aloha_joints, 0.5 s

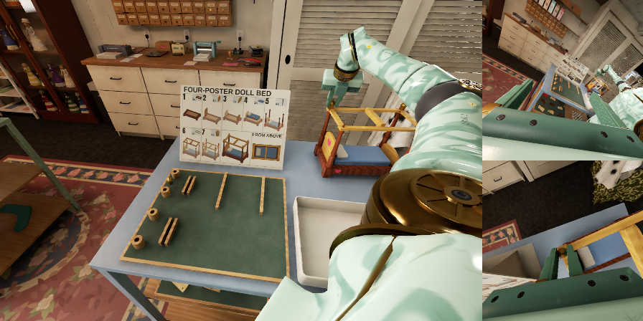R joints 90 93 -72 63 -136 96 4, 347 -794 239, 17 -35 -92, -89 -45 1, 17. L joints -3 51 55 111 -81 104 -55, 353 405 369, 49 -86 -14, -78 -51 36, 110. Torso joints 320. Base. Head -48 40. Camera 130 -63 545, 51 -57 -64, -74 -67 0
[-0.052, 0.897, 0.967, 1.942, -1.411, 1.817, -0.954, 1.00, 1.567, 1.625, -1.254, 1.107, -2.378, 1.684, 0.068, 0.16, 0.320, 0.000, 0.000, 0.000, -0.838, 0.697]

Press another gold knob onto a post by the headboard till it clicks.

[-0.049, 0.899, 0.964, 1.947, -1.411, 1.812, -0.948, 1.00, 1.543, 1.627, -1.285, 1.103, -2.325, 1.622, 0.101, 0.00, 0.319, 0.000, 0.000, 0.000, -0.837, 0.697]
